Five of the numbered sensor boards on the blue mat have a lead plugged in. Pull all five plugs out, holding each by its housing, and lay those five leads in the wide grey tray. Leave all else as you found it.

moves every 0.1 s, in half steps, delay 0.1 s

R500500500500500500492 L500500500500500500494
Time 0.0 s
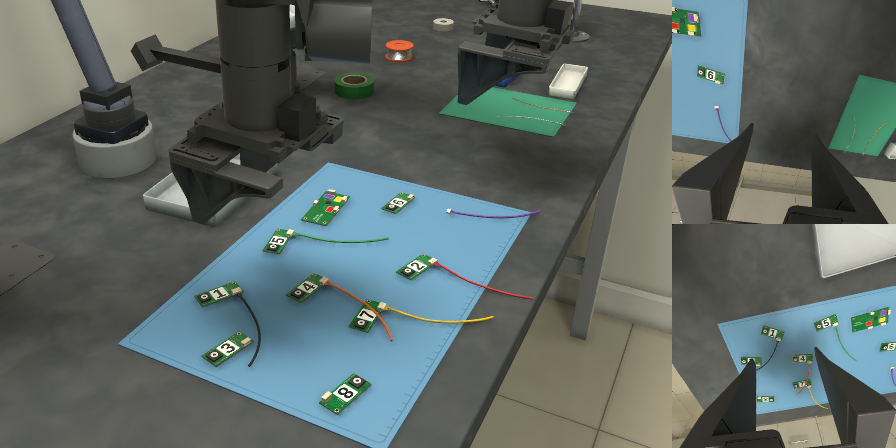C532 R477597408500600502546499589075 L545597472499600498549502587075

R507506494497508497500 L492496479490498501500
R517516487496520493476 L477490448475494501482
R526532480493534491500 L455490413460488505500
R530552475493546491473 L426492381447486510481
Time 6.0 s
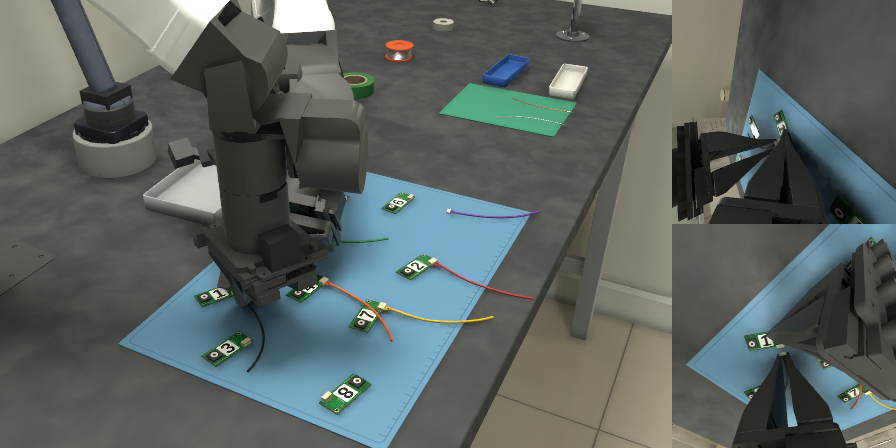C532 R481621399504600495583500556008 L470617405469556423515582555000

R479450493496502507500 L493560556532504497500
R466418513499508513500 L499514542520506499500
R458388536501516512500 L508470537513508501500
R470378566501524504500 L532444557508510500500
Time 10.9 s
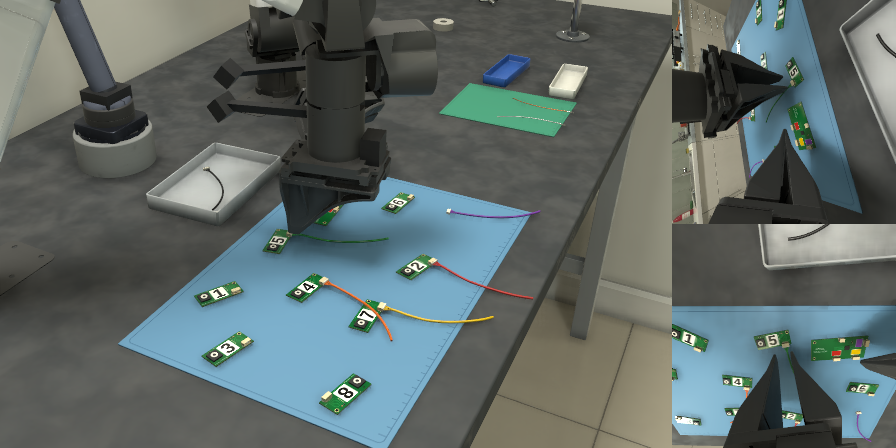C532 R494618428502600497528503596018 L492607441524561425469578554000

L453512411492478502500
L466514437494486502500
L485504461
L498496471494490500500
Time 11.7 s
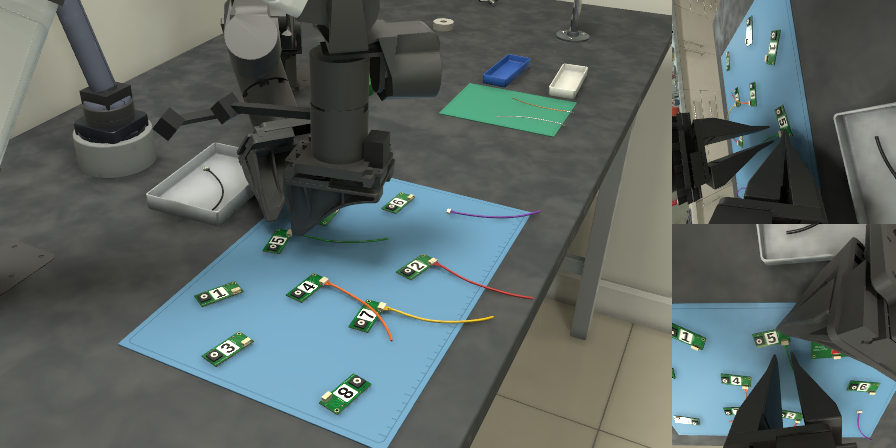C532 R495618428503600497529502596018 L482613430529563428464577552000

R497544528 L526500466493492498500
R492548525507502504500 L526506466492490500500
R488546518 L521518480496490499500
R487536514504502507500 L516532500502492499500
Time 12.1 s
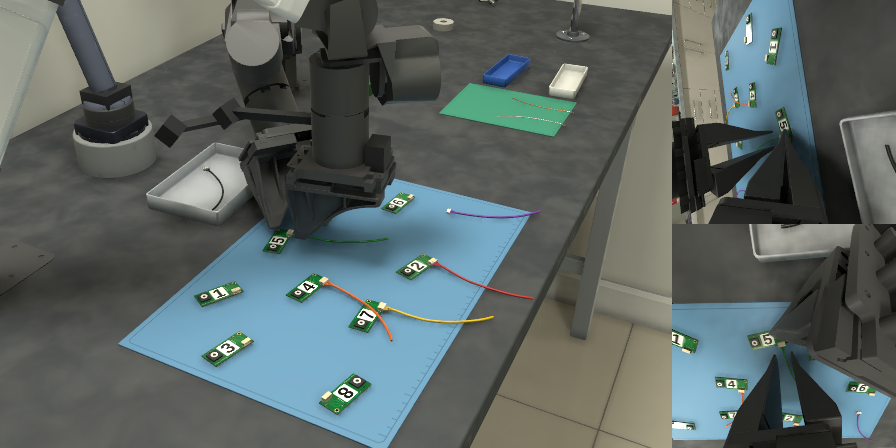C532 R495620430504600499529500596018 L484615428531563429463577552000

R472528510502502514500 L513558525516496500500
R453524509502502522500 L512590557534498497500
R438518509502502529500 L511616586549500497500
R430510509505500532500 L509636609561502496500
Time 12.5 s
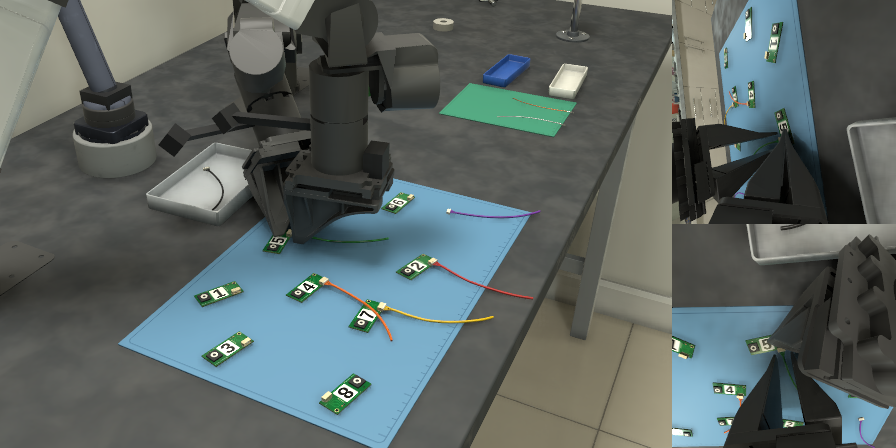C532 R494621430503600499529500596018 L484616427531563429462577551000

R430508511 L510640613563502495500
R430508511
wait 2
R440492508505500526500
R446478509505498519500
R448474508
hold
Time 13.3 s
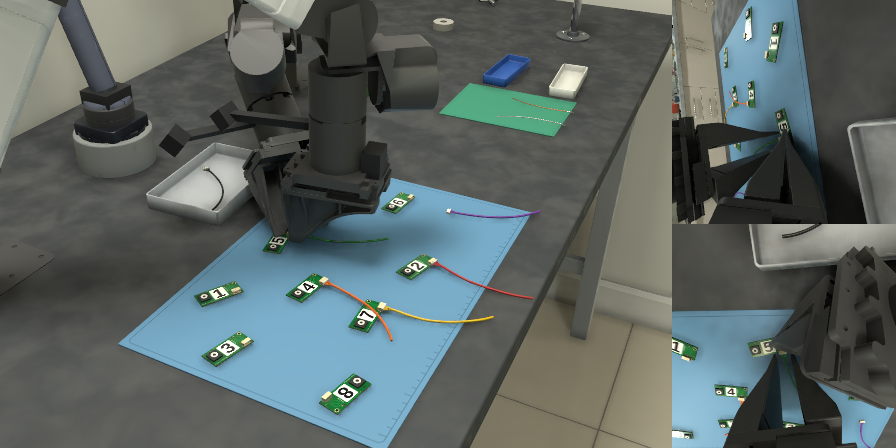C532 R493620430500600500529500596018 L484617428530563429462577552000

hold
R458476507504498513482
hold
hold
hold
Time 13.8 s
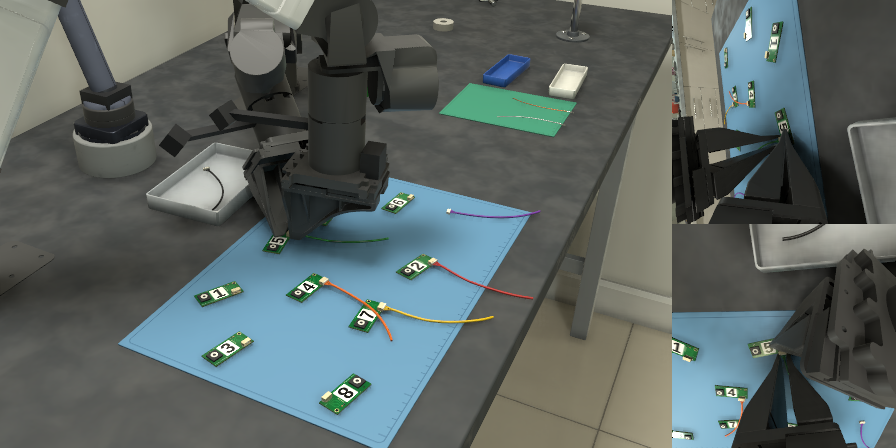C532 R494620430501600499530500595008 L483617427529563428463576552000

R464476506503498512500 L510636611563502495500
R494476502501500498500 L495636611563508497500
R529472498501502481500 L479638614565514501500
R563470497499510467500 L471638612565518503500
R590468496500516456500 L464636611566520505500
R595474491498504455500 L467636613566520505500
R594480489496490455500
R594482489496486455500
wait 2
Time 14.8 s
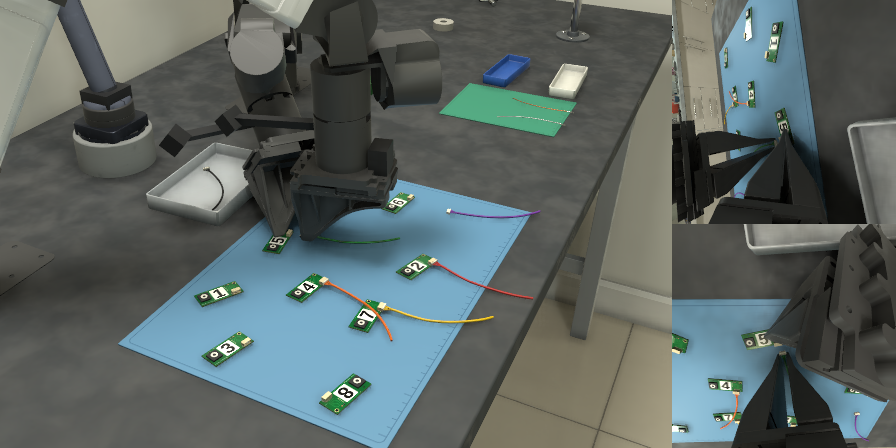C532 R498620429509600499526499596008 L482617427529563428463576553000

hold
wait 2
L471596583549516503500
R544478494499500480500 L474558557534514503500
R510462497498500492500 L489526551525510501500
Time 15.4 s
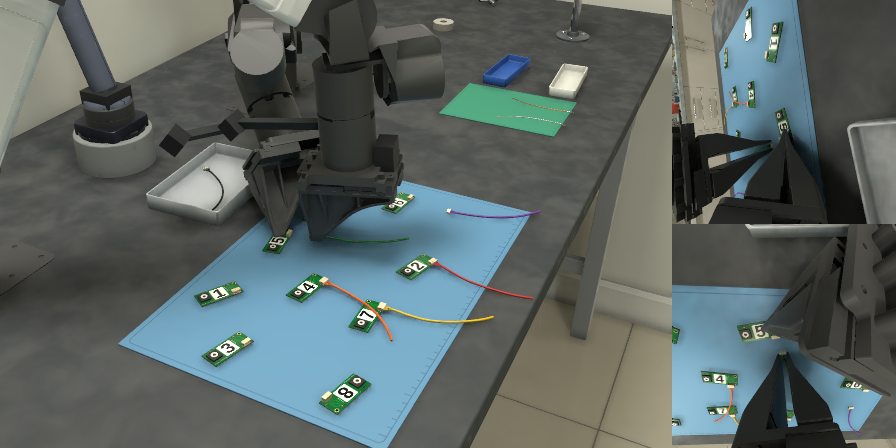C532 R499620429511599498524499597008 L483617427529563428463577552000

R471442502495498505500 L503498555519510501500
R452410507499488511500 L509480578516516500500
R436382516501476512500 L520464596510524499500
R426376533502464508500 L534454603501536498500
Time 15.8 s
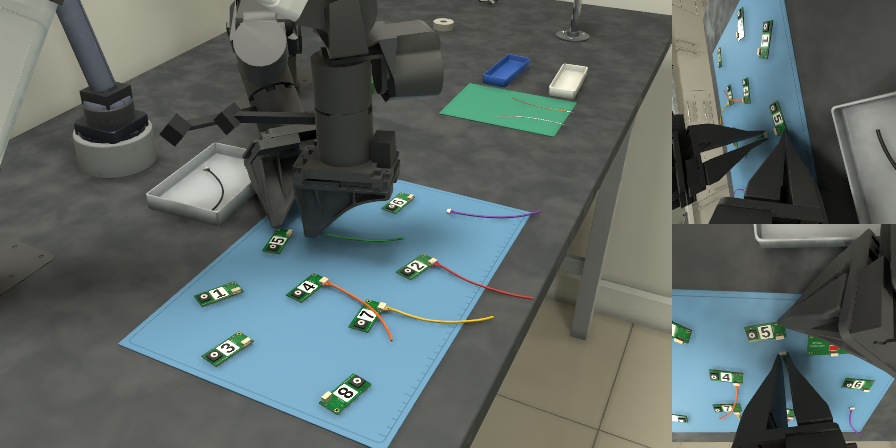C532 R497617429507600498523501597008 L484614432528566430464575556000

R414390551503456503500 L547458601496546495500
R398422567505452503500 L559478600496552493500
R385454573503452503500 L564494597498554492500
R370480571502454508500 L572506588498550494500
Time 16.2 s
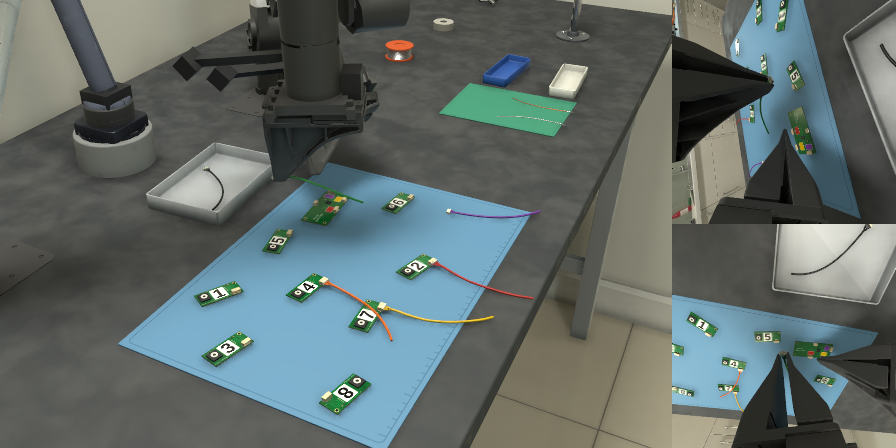C532 R486603438509600500502499600008 L499605446522560423473579555000

R363496569500456508500 L579508578499544496500
R381504578504460501500 L578506564499534498500
R404512589511466493500 L570504549502524499500
R430544584512472492500 L559496527500512500500
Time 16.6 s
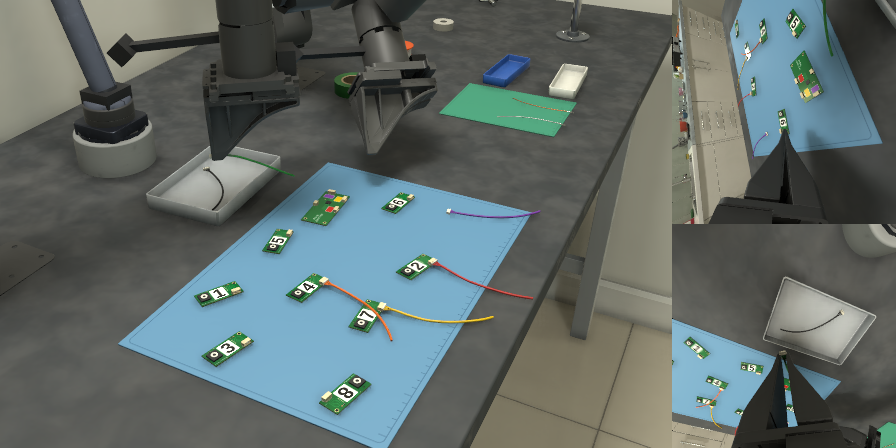C532 R467604449504600500480501598008 L516607458517561422479579557000

R453580571511478495500 L545490514500504500500
R469598544508488498500 L526492505501502502500
R481596520502496501500
R484580502499500504500
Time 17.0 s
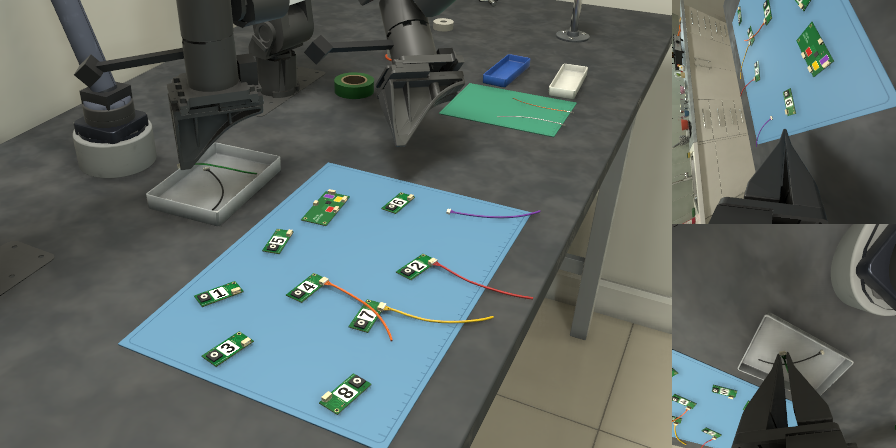C532 R459614455505600502470499595008 L522606460518560422480580557000

R484560496498502507500
R486540495497502505500
R491526498499502504500
R494520502
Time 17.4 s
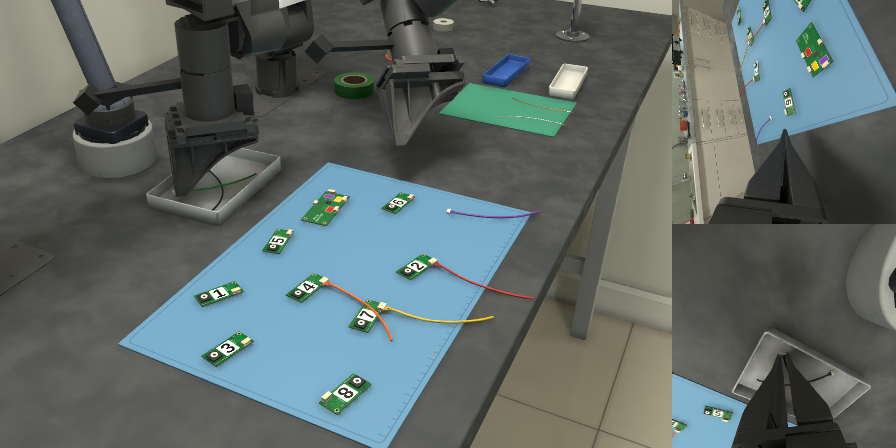C532 R457619453503600501469500595008 L522606460517561422479579557000

hold
hold
R490494501501502504510
R485472498
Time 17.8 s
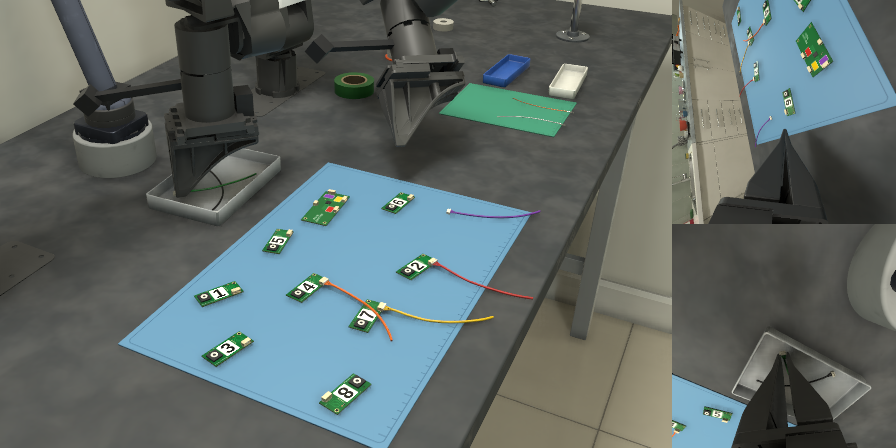C532 R457619454503600501470500595014 L522606460517561422479579557000

R480448487498504509500
R481426476496510509500
R507400465497520503500
R538392456498530494500
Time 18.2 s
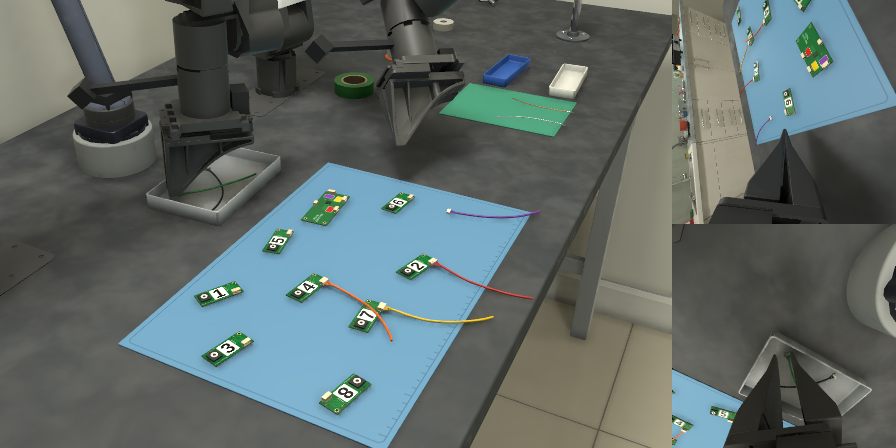C532 R456616451499600498470502595018 L522606460517561422479579557000

R567420440498542492500
R582460428496550495500 L502498493500502500500
R583490417494552500500 L503492474498498499500
R578504412494554502500 L503486449493494496500
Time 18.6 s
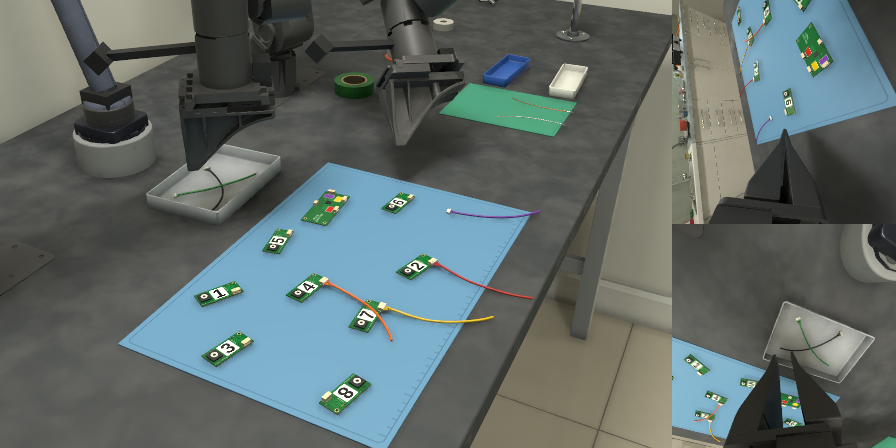C532 R467606443503600499492501600018 L521606459517561422480579557000

R576512415495554504500 L490482418490494494500
R572514416495554504500 L476476388488496493500
R575512417495554504500 L462474369486500494500
R577510417495554504500 L456476361486502495500
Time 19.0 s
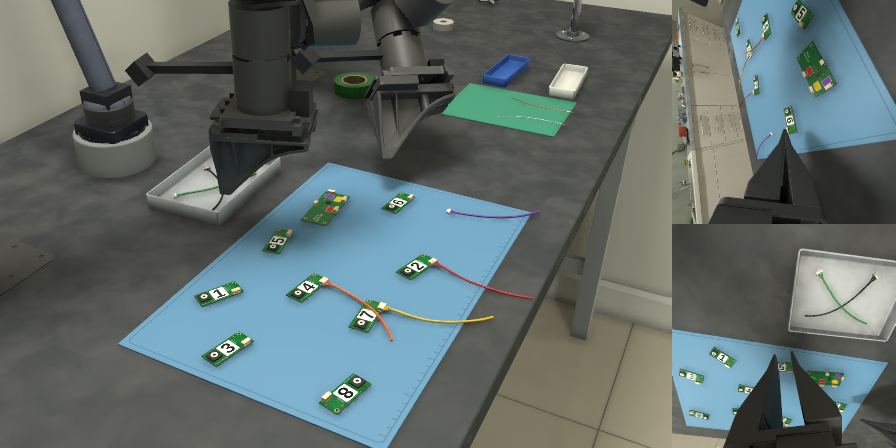C532 R478608430501600498518502598018 L514606448514560421482580558000

R577510419495554504500 L454480361489504497500
R575512417495554504500 L452484362491506498500
R573516420497554503500 L450484364491508496500
R575522419496554501500 L448486365489508497500
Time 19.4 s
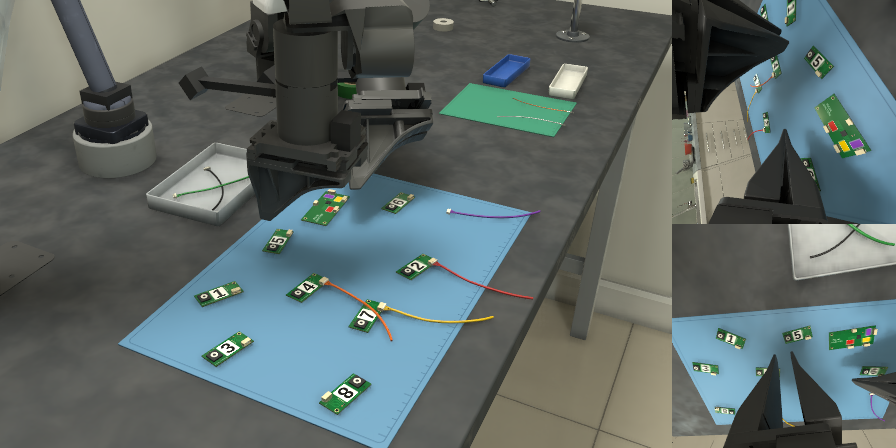C532 R490609418501600497542502591018 L504606430507558419487581557000

R581534424497548497500 L448498371489508497500
R586546429498540492500 L450512379489508497500
R575552442498528492500 L461526397491504498500
R564550455498516494500 L471534419496502499500
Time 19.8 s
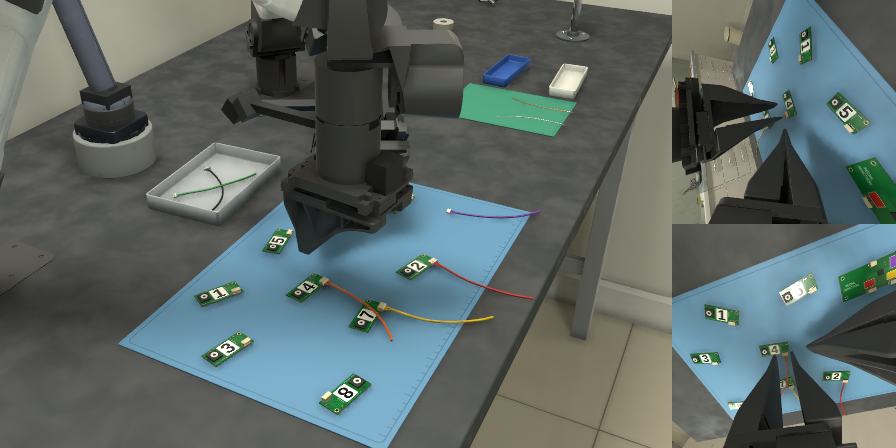C532 R499614408502600497559502581018 L494608413501556417492583555000

R549538468496506495500 L487530445
R536524480497498497500 L496520464498496501500
R527514484
L506498478496496499500
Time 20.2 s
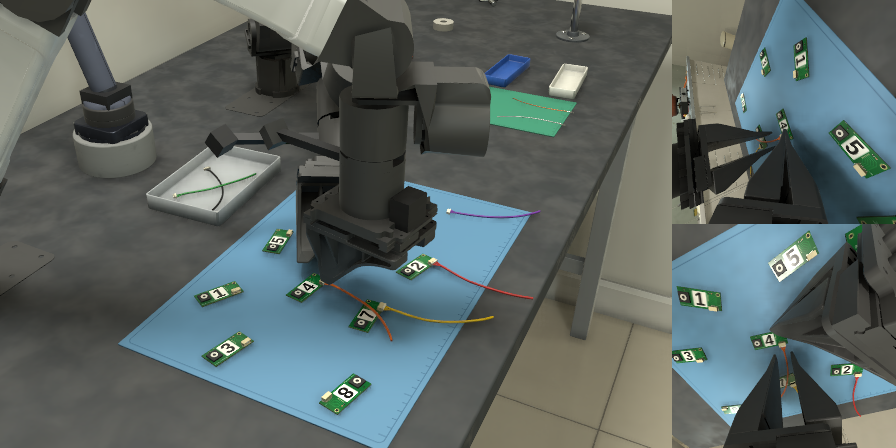C532 R503618405502600497561502579018 L491613409500557418492582557000

hold
hold
R513502496502498491500 L510498476493500498500
R511500503505498488500 L513502473491504498500
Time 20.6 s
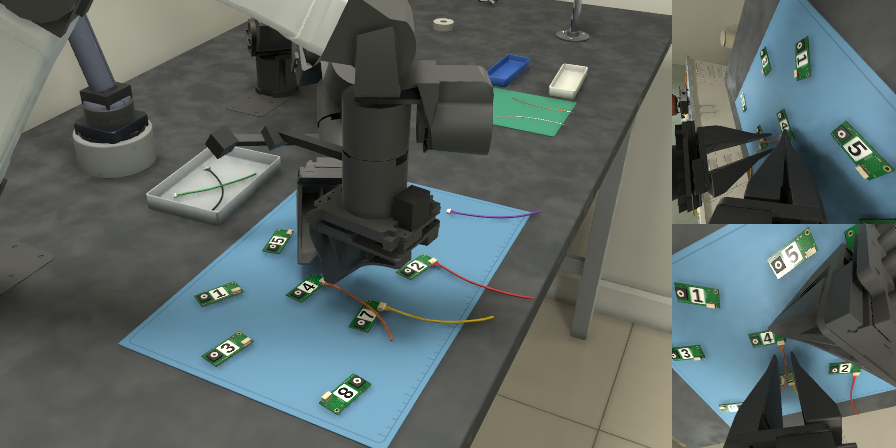C532 R504617405502600496560501580018 L492612409500557418492582557000

R505522505507498494500 L517508470491504496500
R493546504507498502500 L513516472
R490546503506498507500 L508526485498504499500
R488542501504498507500 L503540503504504501500
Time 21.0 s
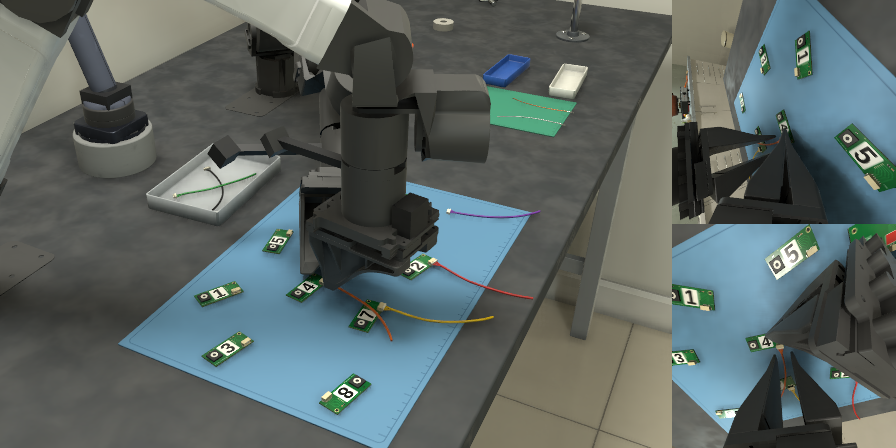C532 R503620406503600498560500580018 L493615407500556417492582556000

R474536503506500515500 L500566529517502502500
R457530508508500523500 L497602557534502503500
R446518515511498526500 L496628576544500502500
R438510523512498528500 L495646588553500504500
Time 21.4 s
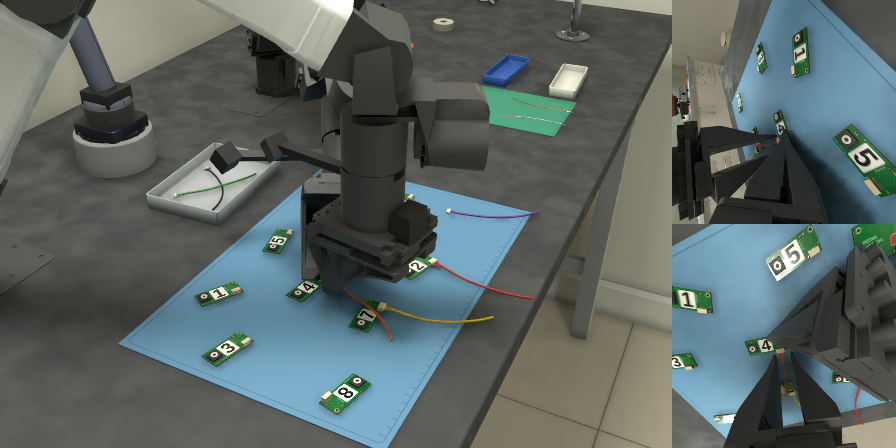C532 R503621406502600499560500580018 L493616407499556417492582556000

R440510525512498528500 L496650592555500504500
R448510521
hold
hold
R448510516511500524482
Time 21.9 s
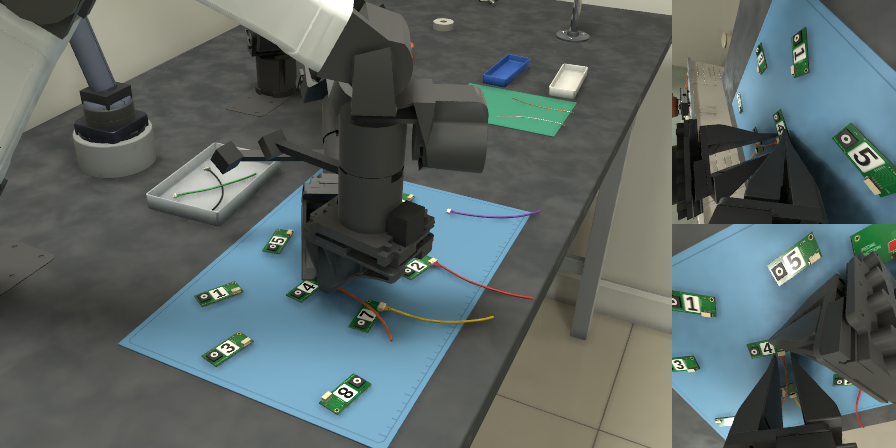C532 R502621407500600500559500580018 L493617407499556417492582556000

hold
R449510518511500524500
hold
R466504513508500514500 L491646594557500503500
R497490503502500501500 L479646597560502506500
R529482494496506487500 L471646599560504508500
R560478484492514471500 L465646601561506510500
R574486474489510466500 L464644601561506510500
R572500468485496469500
R572508466486488471500
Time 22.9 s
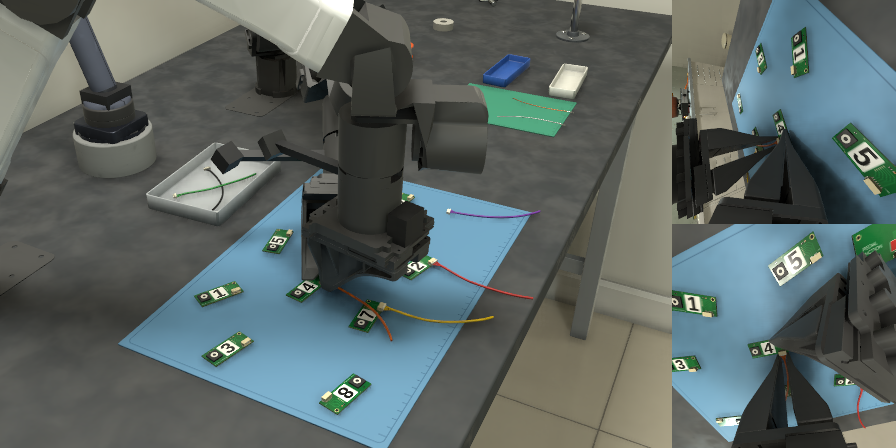C532 R502621406501600498561501580008 L492617407498557418493582557000

R572510466486486471500
hold
hold
R567486473487502468500 L471644599
R568466477489516466500 L471644597
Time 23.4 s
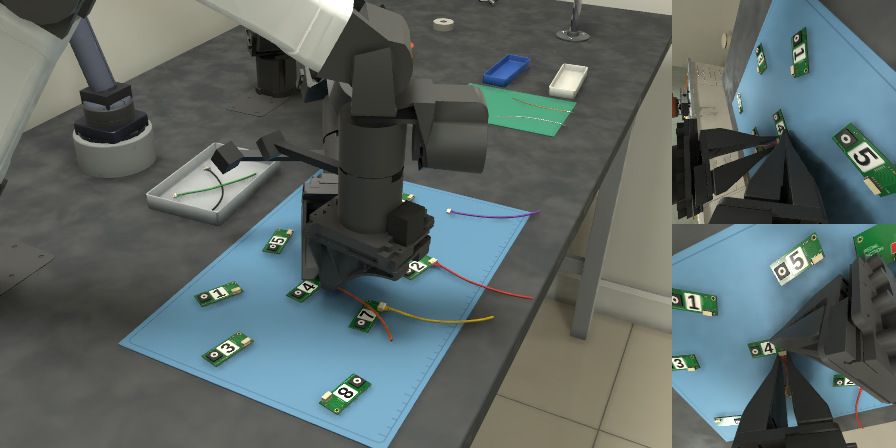C532 R502621406501600499559500581008 L492617407498557418493582557000

R583464471489526460500 L466644596559508511500
R598468465485532454500 L461642598
R578478466488516464500 L461642598559510513500
R555490466487494475500
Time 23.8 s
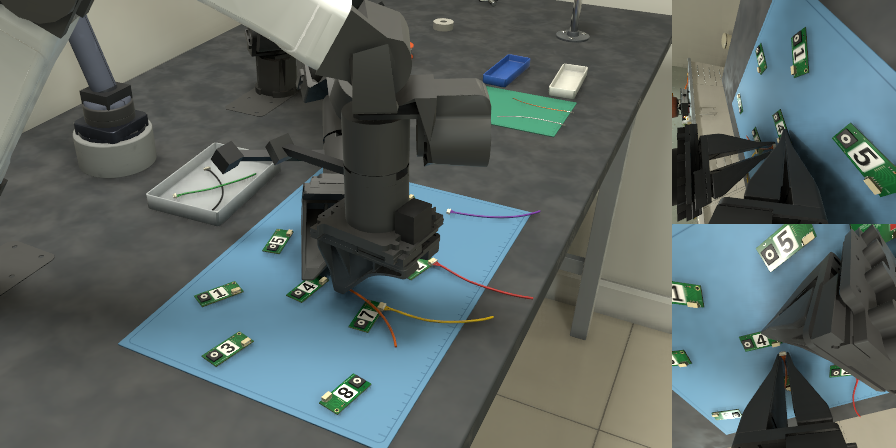C532 R508621404509599495564498577008 L492617407498557418493582557000

R539500469487478483500
R533506468486470487500
R531506469487472489500
L461642598
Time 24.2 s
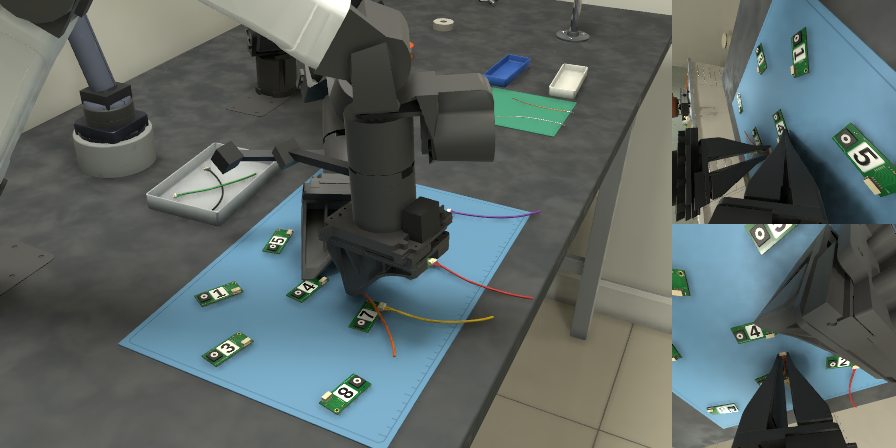C532 R509621403511599495559497581008 L492617407497557418493582557000

hold
hold
hold
hold
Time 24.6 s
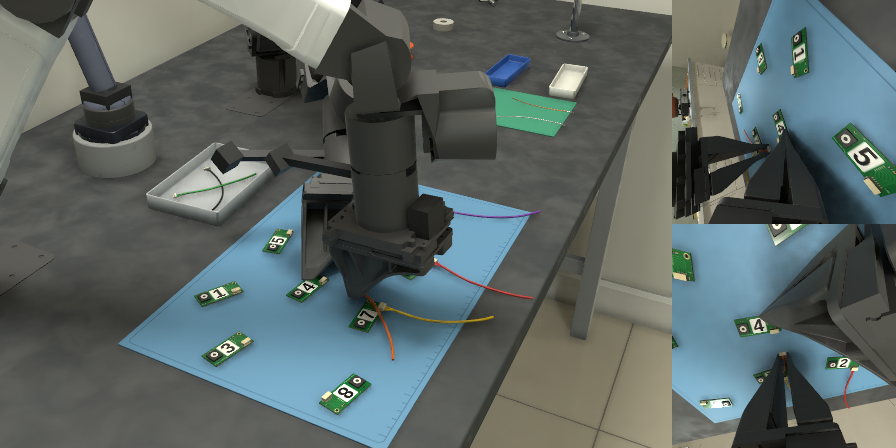C532 R509621402512599494554498584008 L492617407497557418493582557000

R499470496496502499500 L470600573545508506500
R475436513498508507500 L480558549532506504500
R464400527498518509500 L491516544519506503500
R457372541500528508500 L503478549511508503500
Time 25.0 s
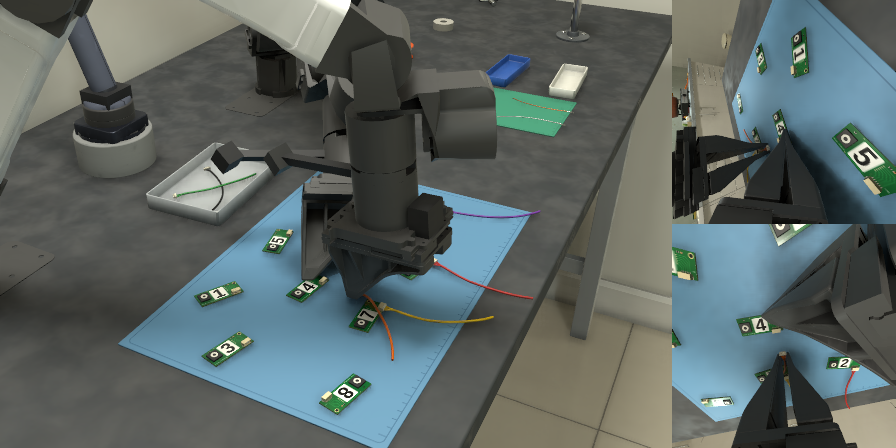C532 R508620403510599494554499584008 L492616407498556417493582556000

R456368566500540500500 L513458579509512502500
R451386592501548496500 L529446606505514503500
R438424613503554495500 L557442615500516500500
R428460623505556496500 L577450607
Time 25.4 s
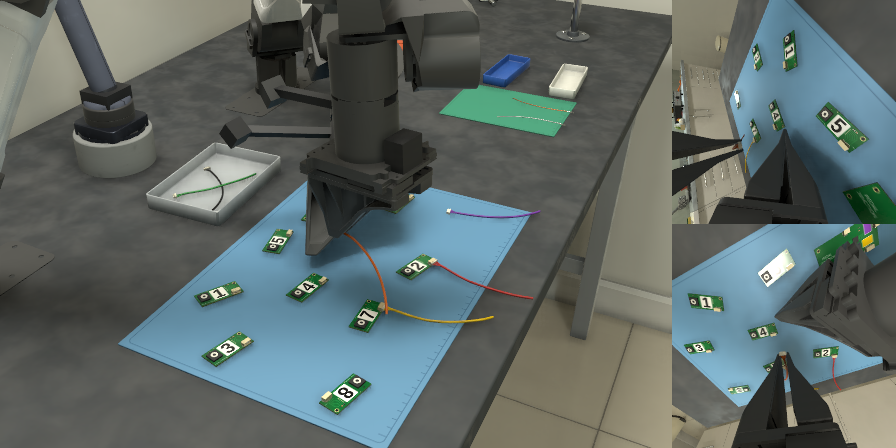C532 R503603414511599494567497574008 L497610418496558419493581558000

R410490626505556503500 L594474586
R406500627506558507500 L602498569505512503500
R412496632508556506500 L596506555507510504500
R415490635512556505500 L588496534502508501500
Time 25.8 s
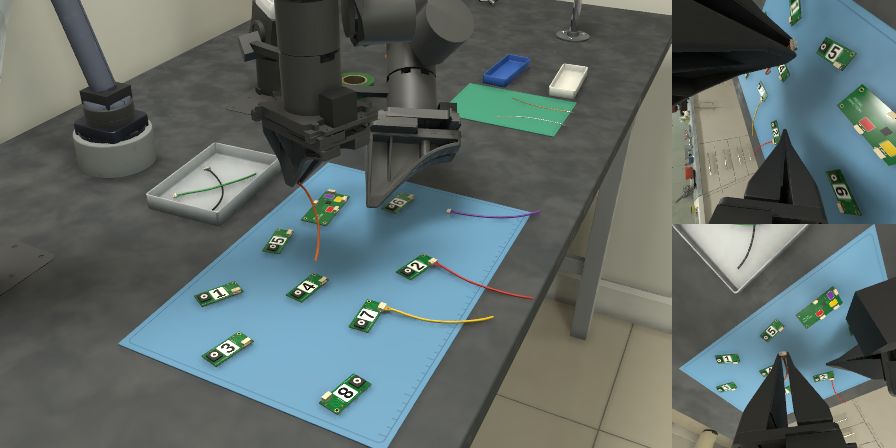C532 R490603434506600495580498560008 L515607429497558419493581558000

R413486638512558505500 L571492516500504500500
R410488641512558505500 L548498510501502502500
R414490642513554503500 L524506506
R422498638515548500500
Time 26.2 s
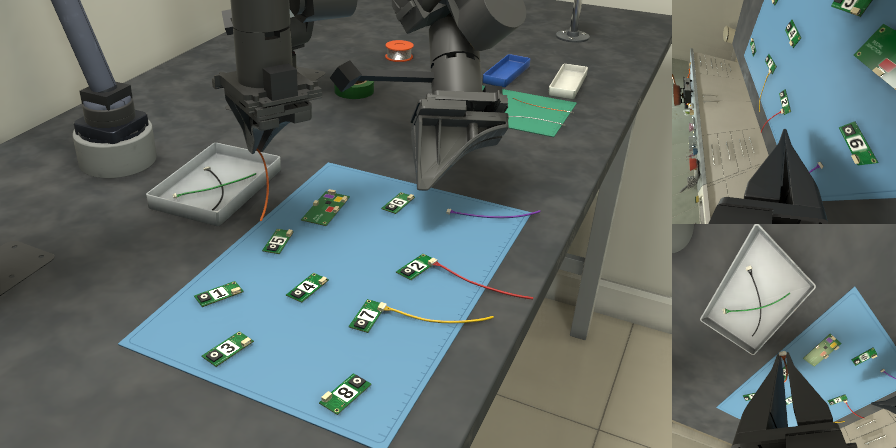C532 R478603455504600498590498544008 L526605431500557418494582557000

R443530624516534498500
R470564608515522494500
R487588574513512494500 L499506498501504502500
R497600542508504498500
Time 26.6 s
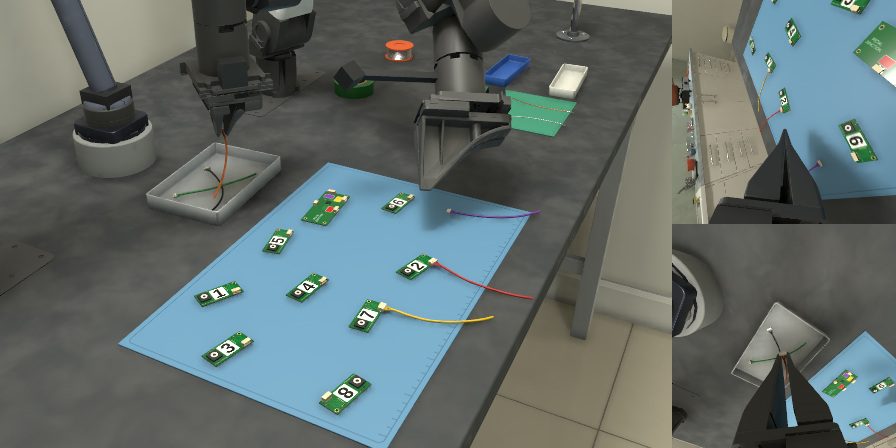C532 R469607469504600501593496536008 L526605431499557418493582557000

R494594514501502504500
R489574499496500507500
R489546499
hold
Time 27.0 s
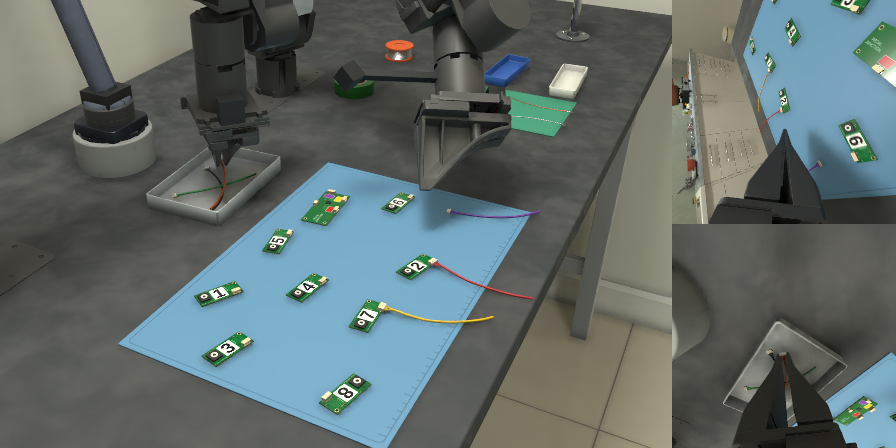C532 R467619470502600500593498536008 L526605431499557418493582557000

hold
hold
R489492499501500504510
R482468497
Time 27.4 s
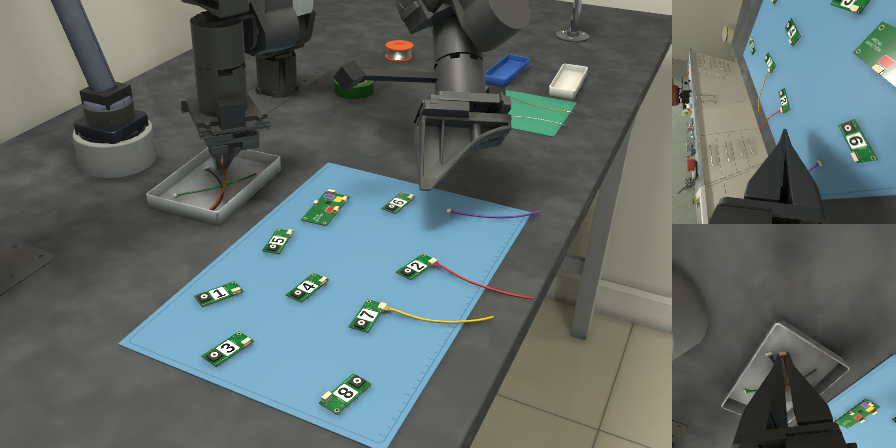C532 R467619470502600501593498536008 L526605431499557418493582557000

R477446484498496509500
R478424465494488510500
R502398446497476503500
R531390425499462496500
